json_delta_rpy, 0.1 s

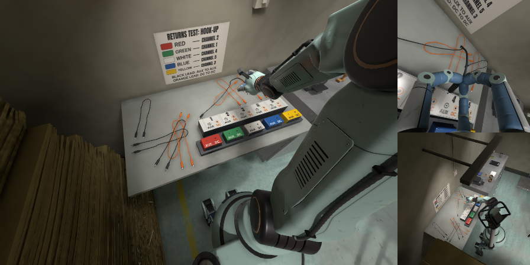R 496 -207 1075, 78 -18 -60, 5 -94 34, 0, tips 0 -11 133, 5 3 132, -5 3 132. Base. Camera 38 189 1503, 51 -17 -85, -31 -95 0

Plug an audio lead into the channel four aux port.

{"arm": {"position": {"x": -9.8, "y": -19.6, "z": -1.5}, "rotation": {"roll": 1.6, "pitch": -2.3, "yaw": 1.8}, "grip": 0.02, "thumb": {"thumb_x": 0.0, "thumb_y": 2.0, "thumb_z": -2.0}, "index": {"index_x": -2.0, "index_y": -1.0, "index_z": -3.0}, "middle": {"middle_x": 2.0, "middle_y": -2.0, "middle_z": -3.0}}}
